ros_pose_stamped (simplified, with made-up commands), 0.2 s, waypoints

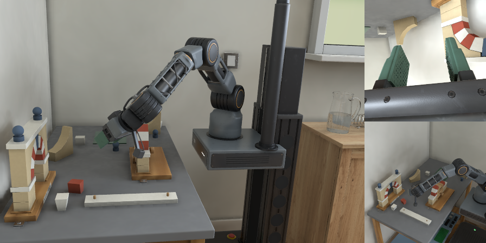R 541 321 174, 58 -48 -65, 64 77 0, 54. Base. Camera 504 1375 510, -18 -95 -25, -98 17 5
pose: {position: {x: 0.5412, y: 0.3214, z: 0.1740}, orientation: {x: 0.307, y: 0.856, z: -0.143, w: 0.392}}
gripper: {position: 0.0536}
base: {forward: 0.0000, left: 0.0000, turn_left: 0.000}

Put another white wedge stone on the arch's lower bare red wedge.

pose: {position: {x: 0.5748, y: 0.3605, z: 0.1520}, orientation: {x: 0.191, y: 0.894, z: -0.084, w: 0.396}}
